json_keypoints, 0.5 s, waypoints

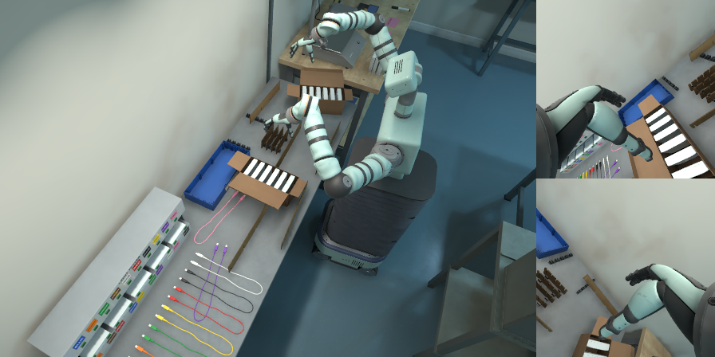R 524 -132 423, 0 0 -100, 100 0 0, 81, tips 13 -10 103, 18 89 104, 3 90 105. L 486 282 368, 0 0 -100, -100 0 0, 81, tips 13 10 103, 18 -89 104, 3 -90 105. Base. Camera 242 1176 1348, 17 -55 -81, -94 -34 3
{"right": {"points": [523.7, -132.4, 543.0, 473.3, -132.1, 423.1, 573.9, -132.0, 423.0], "thumb": [12.6, -10.3, 103.3], "index": [17.8, 89.0, 104.3], "middle": [3.4, 89.6, 105.3]}, "left": {"points": [485.7, 281.4, 488.0, 435.4, 281.8, 368.0, 536.0, 281.9, 368.0], "thumb": [12.7, 10.3, 103.3], "index": [17.8, -89.0, 104.3], "middle": [3.5, -89.5, 105.2]}, "base": [0.0, 0.0, 0.000]}

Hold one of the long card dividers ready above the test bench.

{"right": {"points": [520.7, -130.0, 545.3, 469.9, -130.2, 425.6, 570.5, -130.2, 425.1]}, "left": {"points": [482.9, 284.1, 489.4, 432.0, 283.9, 369.6, 532.6, 284.0, 369.2]}, "base": [-48.1, 16.7, 0.146]}
